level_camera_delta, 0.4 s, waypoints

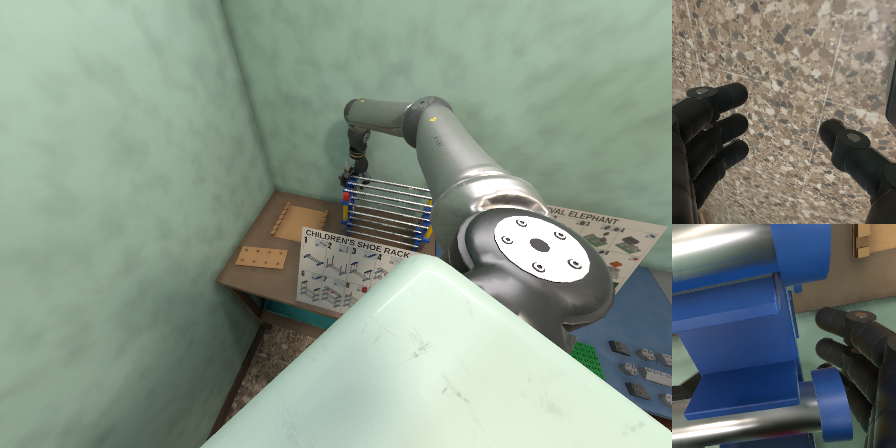R 78 628 710, 1 100 6, -93 -2 38, 44, tips 0 -32 145, 23 30 147, 0 30 146, -23 30 147. L -75 1092 -467, 2 91 -41, 25 39 89, 50, tips 0 34 145, 23 -33 147, 0 -33 147, -23 -33 147. Base. Head -41 52. Camera 1615, 0 78 62, 100 0 0

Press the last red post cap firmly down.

R501515498500500499499t500500500i500500500m500499500r500500500 L500500500500500499501t500500500i500500500m500500500r500500500 B500500500 E500500
